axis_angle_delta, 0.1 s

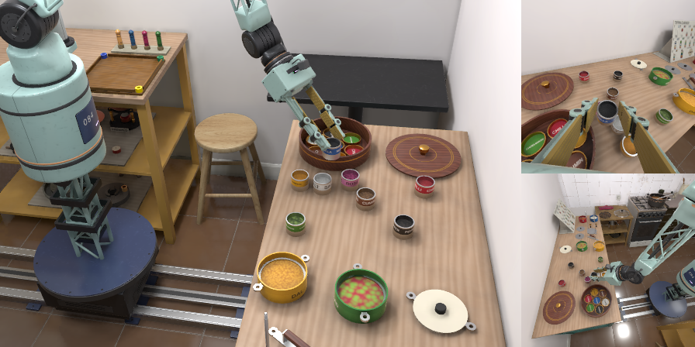R 935 -108 154, 63 -43 -64, -56 -83 0, 51. Camera 1015 -1374 1050, -17 76 -63, 98 19 -4

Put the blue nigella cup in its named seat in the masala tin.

position: 0.1 5.2 0.0; rotation: 0.69 0.24 0.69 0.4; gripper: 4.8
